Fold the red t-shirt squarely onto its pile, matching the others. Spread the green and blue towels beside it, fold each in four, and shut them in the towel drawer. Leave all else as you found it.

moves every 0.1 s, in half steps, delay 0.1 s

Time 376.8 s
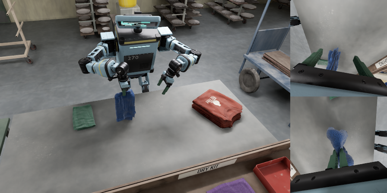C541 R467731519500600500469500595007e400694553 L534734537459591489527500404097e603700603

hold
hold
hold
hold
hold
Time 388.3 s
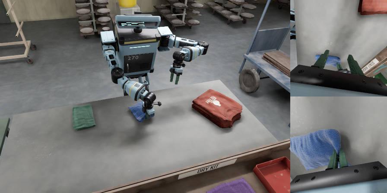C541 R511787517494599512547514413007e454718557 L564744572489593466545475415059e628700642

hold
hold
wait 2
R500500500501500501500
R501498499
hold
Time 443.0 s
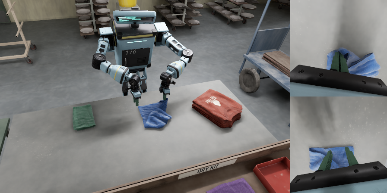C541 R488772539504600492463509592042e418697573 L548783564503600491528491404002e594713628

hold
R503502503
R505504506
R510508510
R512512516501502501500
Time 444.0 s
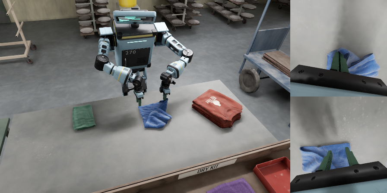C541 R495779547502600494467507594042e424701573 L548783564503600491527491404002e595713628

R520540525503506500500
R515544519501506501500
R511546514501506501500
R505544509503504500500
R501542504503502500500
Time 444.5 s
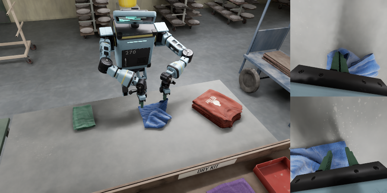C541 R498791552501600496472504596042e429708574 L548783564503600491527491404002e595713628

R500534500
R500526500
R500516500
R500512500
R500506500500500500497
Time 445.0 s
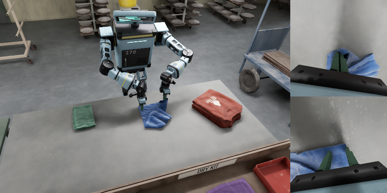C541 R498798552501600497472504596042e431712575 L548783564503600491527491404002e595713628

hold
hold
hold
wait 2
R501504499500500500497
R500504497500500500492
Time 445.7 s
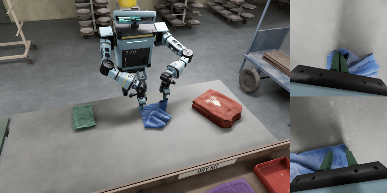C541 R498798552501600497472503596038e431712575 L548783564503600491527491404002e595713628

R502504496
R500504494499502499496
R502504493
R500504492500500500495e507496499
R502504493
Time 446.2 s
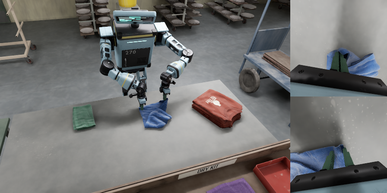C541 R499798551502600497473504596022e432712575 L548783564503600491527491404002e595713628

R499504493499500501495
R500504494
R500504494500500500495
R500504494
R500504494500500500496
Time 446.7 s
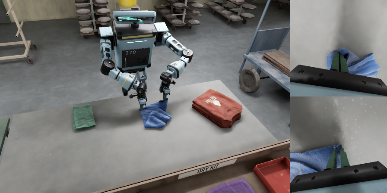C541 R499798549501600497472504596012e433712575 L548783564503600491527491404002e595713628

hold
R500504497
R500504497500500500497
hold
R499504499
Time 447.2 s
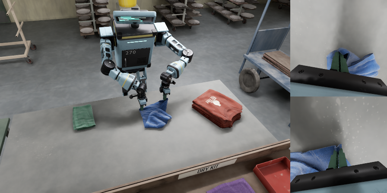C541 R500798548501600497472504596005e433712575 L548783564503600491527491404002e595713628

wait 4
R499500499 L501498499
R499494499497500500500 L501496499
R497482497 L503492497497498500500
R497470497496498498500 L503488497
R497460494493498498500 L506484497496498498500
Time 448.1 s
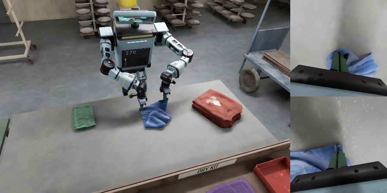C541 R499794548502600495472506596005e431710575 L548782564503599490528490405002e595712628

R496456493493498498500 L507482496496498498500
R496454493493498498500 L506480495496498498500e504482502
R496454493493500498500 L504478496496498498500
R496456493493498498500 L504476496496498498500
R496458493493498498500 L506476495496496498500
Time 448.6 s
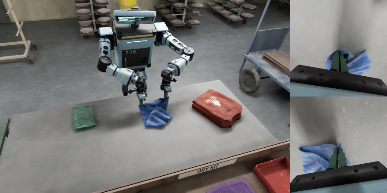C541 R498781546504599487470513595005e427702573 L550775563504599486529485406002e597708629

R495454491492498497500e483466497 L504474493496496498500
R495454491493498496500e483466497 L503472494496498498500
R495456491492500497500 L502470493492500497500
R495456489489500497500 L502468490487500495500
R495454486485500495500 L503464489485500495500
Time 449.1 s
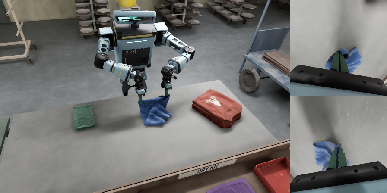C541 R497769543507598480470522593004e422694573 L551768561507598479530478407002e598705629

R492456486485500495500 L503464489486500497500
R492458486486500497500 L502460487487498495500
R493456484487500495500 L502458487486498494500
R493456484486500494500e480470502 L500458489485500495500
R492456486485500495500 L502458490485500495500e506476503
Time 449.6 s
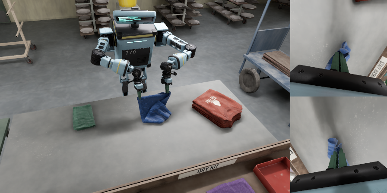C541 R495757539512594467471535589004e416687573 L551757557510594466529465411002e600701631

R490456487486500497500 L502456490486500494500
R490452487486500497500 L502452490486500494500
R490456490486500497500 L500458494487500495500
R492454491486502497500 L502456496487498495500
R492454494487502498500 L503456497489498494500
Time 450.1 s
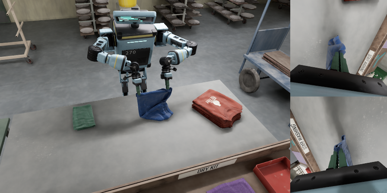C541 R493743537515587454473549583004e411680574 L550743555514587454527452417002e601695631

R490454495489500497500 L500454500489500494500
R490454498489500497500 L500456500489498494500
R489454500489502497500 L500456503490498495500
R489454500489502497500e484472509 L498454504490500495500
R490456501490502498500 L498454504490500495500
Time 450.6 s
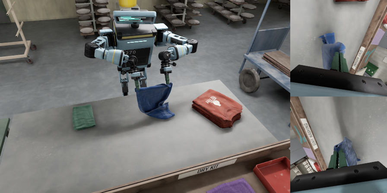C541 R491732537519582446475557578004e406674577 L549732555516582446525443422002e602690632

R489456502489502500500 L500454506490498495500e501474504
R489454502487502498500 L498454507490498495500
R489454502489502497500 L498456507489498494500
R490454504490500498500 L498456507489498494500
R490456504490500498500 L500456508490498495500
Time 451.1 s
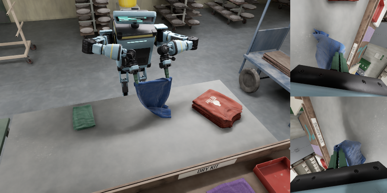C541 R489719538521576438476565572004e402669579 L548719557519576438524435428002e602684633

R489456505489502497500 L498456510490498495500
R489456505489502497500 L498454510490498495500
R490454507489502500500e488472514 L498454510492498494500
R488454508490502498500 L498454510492498494500
R490456510490502498500 L500456511490498495500
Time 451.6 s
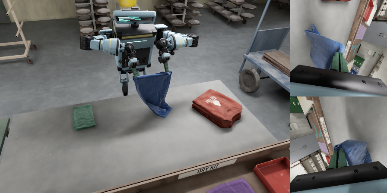C541 R487707541523569431479573565004e398663582 L546706559521569431522428434002e601679634

R490460510492502500500 L497460514492498497500
R488456511492502500500 L498456516493498496500
R488456514492502497500 L497456517493498496500
R487456515492502497500 L495458518492498494500
R487460515493502498500 L497460520492498494500e501472510
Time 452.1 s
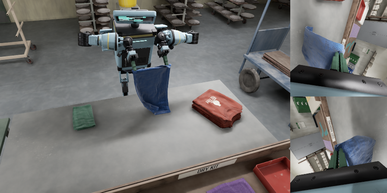C541 R485694545525562426481578559004e395659585 L544694564523562425519422441002e601674636

R488460517492502500500e490478515 L497460520493498496500
R488460519492502500500 L498460521494498497500
R488456519490502498500 L496458523492498497500
R487462521493502498500 L495462524493498496500
R487462521493502498500 L496462525493498496500
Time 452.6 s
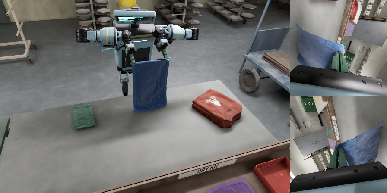C541 R483684550526557422482582554004e392654589 L542684569525557421518418446002e600667638

R487460521493502498500 L496462525493498496500
R488462522493502498500 L496464525493498496500
R488466519493504498500 L496468523494498497500
R488472517493504498500 L498472521494498497500
R491480511494502500500e495486513 L501480516
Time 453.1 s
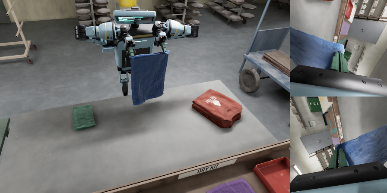C541 R481675557527551418484586548004e390651592 L540675576525551418516414452002e599662640

R493488507 L501488510499498499500
hold
R496498498
hold
hold
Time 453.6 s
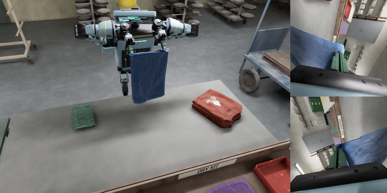C541 R481673558527550418484587547004e389649594 L539673577525550417516413452002e599661640

hold
hold
hold
hold
hold
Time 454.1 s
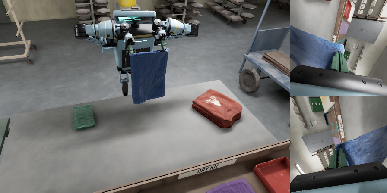C541 R481673558527550418484587547004e389649594 L539673577525550417516413452002e599661640

hold
hold
hold
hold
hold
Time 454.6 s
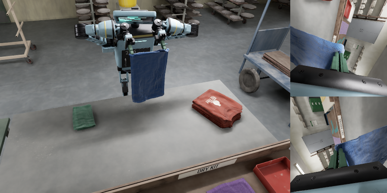C541 R481673558527550418484587547004e389649594 L539673577525550417516413452002e599661640

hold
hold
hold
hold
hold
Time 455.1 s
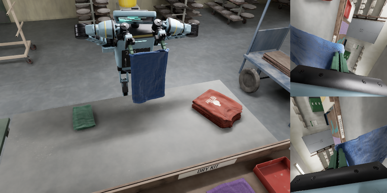C541 R481673558527550418484587547004e389649594 L539673577525550417516413452002e599661640

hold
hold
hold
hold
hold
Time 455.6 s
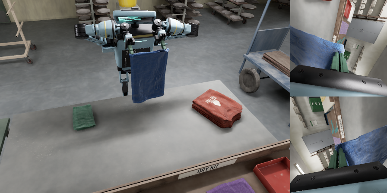C541 R481673558527550418484587547004e389649594 L539673577525550417516413452002e599661640

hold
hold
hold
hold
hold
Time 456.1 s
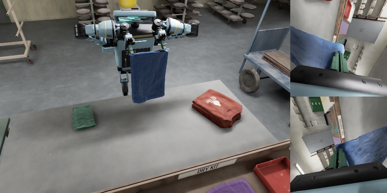C541 R481673558527550418484587547004e389649594 L539673577525550417516413452002e599661640

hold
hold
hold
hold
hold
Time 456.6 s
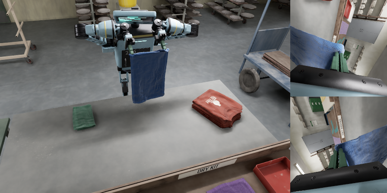C541 R481673558527550418484587547004e389649594 L539673577525550417516413452002e599661640

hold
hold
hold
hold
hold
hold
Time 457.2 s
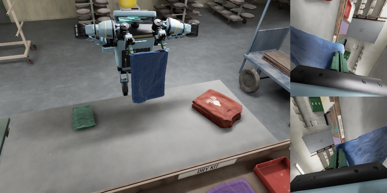C541 R481673558527550418484587547004e389649594 L539673577525550417516413452002e599661640

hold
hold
R496502501 L504502504
R493504507 L501504510
R491508517 L497510517e498484510
R489512524501502501500 L494518525501498499500e495474515
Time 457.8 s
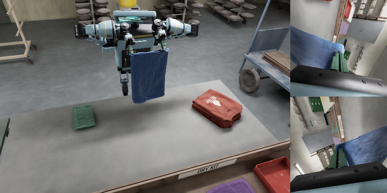C541 R480674560527550418484587547004e389649594 L539674579525550417516413453002e599660641

R489520527503502500500 L492526529504498499500e497480511
R491526528504502502500 L492530529e495482510
R492536518 L495540518506498500500e498488507
R495540510503502503500 L498544510e499496501
R502540496 L503542497
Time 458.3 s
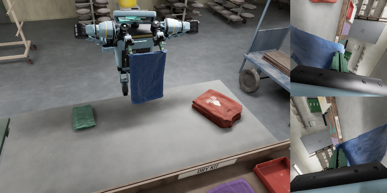C541 R478680566527552419484586549004e389650593 L537681584526552419516415450002e599656643

R505540485501500501500 L508542485
R507536472 L511536473
R508530465 L512530466503500500500
R510522461503502500500 L514522462
R511514459e507510490 L515514461503498500500
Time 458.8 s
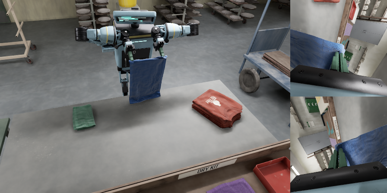C541 R480689560526553419483585550004e391655589 L538691578525553419517415449002e600662640

R513510458501500501500e509508492 L517512459503498500500
R513510458501500501500e510510490 L515510458
R511512456e512512489 L517512459503500500500
R511514456501502501500 L517512459e504520493
R511518459503500503500 L515518461503498500500e502524487
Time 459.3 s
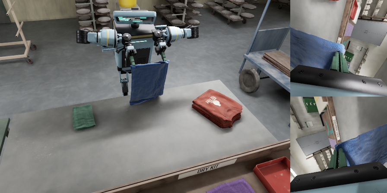C541 R484692549526555420483584552004e393657587 L542693567525555420517417448002e601666639

R510526461506500503500 L515526461506498500500
R510528464 L514528465506500500500
R510528466504502502500 L514528468504500502500
R508534468506502503500 L512534469504498502500
R508536468 L512536469506498500500
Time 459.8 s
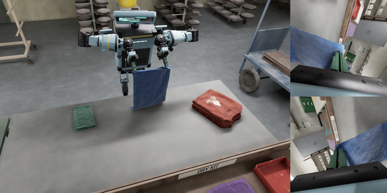C541 R487700538525559423482581556004e397662583 L545701557524559423519419444002e600672636

R507538469504500502500 L511538471506500500500
R507538472506500503500 L511538473506500500500
R507538472e514510492 L512538475
R508538473504502502500e516514491 L514538474504498502500
R508538473506502503500e514518489 L514538474506498500500
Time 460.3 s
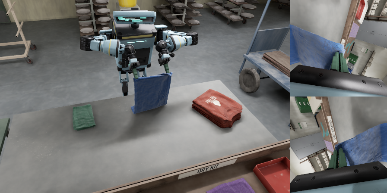C541 R489708531525561425481579558004e400666580 L547709550524562425519421442002e600677633

R507540472506500503500e514520489 L511540473506500500500
R505538470506500503500e514522489 L511538473506500500500
R507536472e519518491 L512536472506498500500
R507540472504502502500 L512538472506498500500
R507538472506502503500 L512538475504500502500
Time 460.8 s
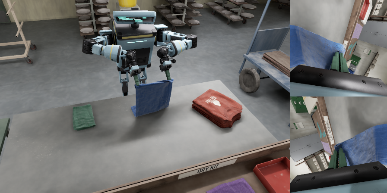C541 R492718524524565428480576561004e405671578 L550719543523565428520424438002e598682630

R507540472506500503500 L512540475506500503500
R507538472504500502500 L511540473506498500500
R505540473504502502500 L511538473506498500500
R505540473506502503500 L512538475506500500500
R505540473506500503500 L512540475506500500500
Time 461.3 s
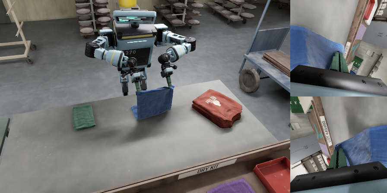C541 R494728517523568430479573565004e410677575 L552729535522568430521427435002e596687627

R506540475506500503500 L512540475506498500500e488512487
R505540473506502503500 L512540475507498502500e486512488
R505540473506502503500 L511538476e488516490
R506536475 L511538476504500502500
R505544476504500502500 L512546478507500502500
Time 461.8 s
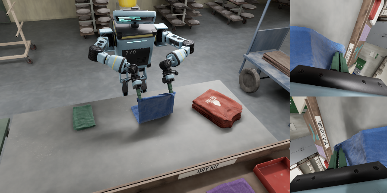C541 R497738509522572434478570568004e415683574 L555740528521572433522430432002e592691624

R504536477504500502500 L511536479
R502532482504502502500 L509532483504498499500
R502524487503502503500 L507524487504498499500
R500516492 L506516495
L504508499
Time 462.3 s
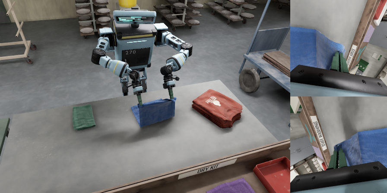C541 R498745505521574436477568570004e419688573 L556746524521574436523432430002e589695621

hold
hold
hold
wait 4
R497504500503500500500 L503504503503500500500
R496504504504500502500 L501504507
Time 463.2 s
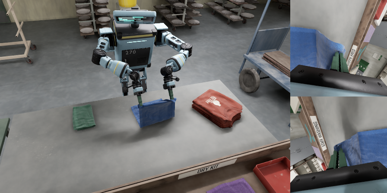C541 R498746505521574436477567570004e419688573 L556747524520574436523433430002e589695621

R494506508506500503500 L500506514506498500500
R494508514507500504500e500492500 L499508520507496502500
R492510521510500505500e497492500 L498512527508496503500
R491514525513498505500e494496500 L496516534511496503500
R489516527514498506500 L493516537514496503500
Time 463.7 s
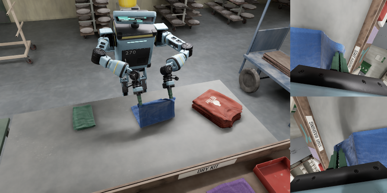C541 R497748510520580443474561575004e418687573 L554749530520578441526438426002e591695623

R488520531517498506500 L493518539514496503500
R489522532517498506500 L493522539514496503500e508498506
R488524531515498508500 L492524538513496505500e507498504
R488524531515498508500 L492526538511496503500
R486526529515498508500 L492528538511498503500
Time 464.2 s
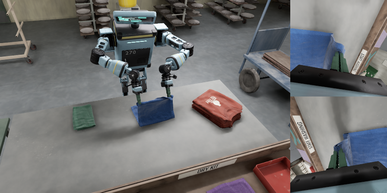C541 R495753518518587454469549581004e416687573 L552754539518584449530446421002e593695624

R486528529517500506500 L492530535511498503500
R486530529517500506500 L490530534510496502500
R485530528515500508500 L490530534510496502500
R486530526515498508500 L489530532511498503500
R488532528515498508500 L492532532511498503500
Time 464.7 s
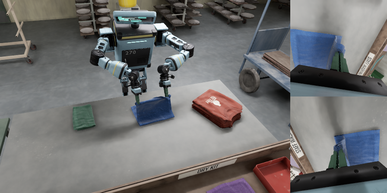C541 R492760526514593467466536587004e416690573 L548761548516588456533453418002e594698625

R486532526515500508500 L492532532511498503500
R486532526517498509500e508508500 L491532531511498503500
R488532528520498509500 L491532531511496503500
R489532527521500511500 L490532534513496502500
R489532527521500511500 L490532534514498503500
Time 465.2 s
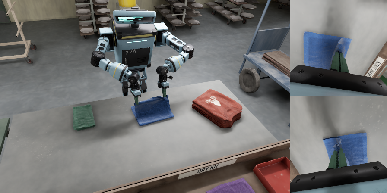C541 R489768533507598482463519591004e418693573 L545769556514592465536462415002e594702626

R489528524522498509500 L491530531513498505500
R489530527522498509500 L492530529513498505500
R489532527521500511500 L491530528513498505500
R489532524522500512500 L491530528514498503500
R491530522524498511500 L492532527514498503500e497508497
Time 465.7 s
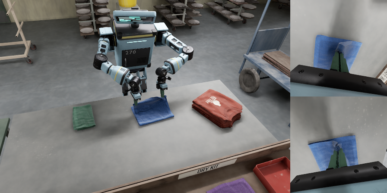C541 R487775540499600502461498592004e422699573 L542776564510596475538473412002e594706626

R491532522522498509500 L492534527513498505500
R491534522521498511500 L491534525513498505500
R491534522521498511500 L492532524514498506500
R492534521520500509500 L492534521514500506500
R494532517518500510500 L492534518513500505500
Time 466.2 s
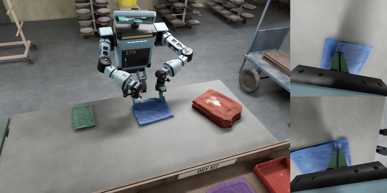C541 R485784546491597522461477589004e429707574 L540785570506599485540484410002e594710626

R495526513514500509500e534518510 L492528515511500503500
R497520511511500506500e525512506 L495522513508498503500
R498512507508500503500 L498514507
R497510506 L498512507503500500500
R500500500501498501500 L500502503503500500500
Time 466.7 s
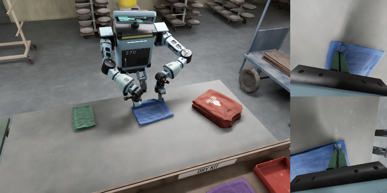C541 R484789548487594531462467586004e434711575 L539790572504600491541490409002e593713626

hold
R499502501
hold
hold
R500496497499502499500 L501496499
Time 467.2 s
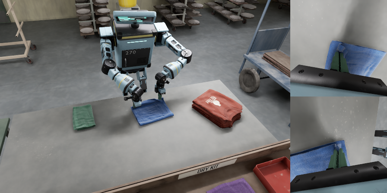C541 R484789548486594531461466586004e435711575 L539790572504600492541491409002e592713626

R502490496496502498500 L503490494499500499500
R502478490492500497500 L505480490494500497500
R503470486486500494500 L507472487493500496500
R506466483482500492500 L509466483493502496500
R508462479482500492500 L511462479492502497500
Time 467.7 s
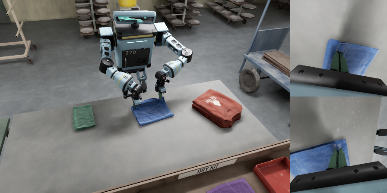C541 R485783545491597521461477589004e429706574 L540784569506599486540485410002e593710626

R508460476480500491500 L512460478490500495500
R509460475479500489500 L512462475490500495500e501472499
R508462473478502491500 L511462473490500495500
R508462471478502491500 L511462473489500494500
R508466471479500492490 L514466474489500494500
